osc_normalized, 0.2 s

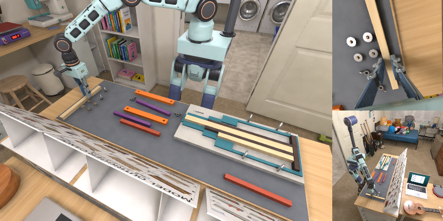R 502 -474 46, 0 0 -100, 1 -100 0, 19. Base. Camera 951 230 610, -64 -31 -71, -42 91 -1

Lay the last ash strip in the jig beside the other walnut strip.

[-0.004, 0.052, 0.134, 0.001, 0.001, -0.013, 1.00, 0.000, 0.000, 0.000]
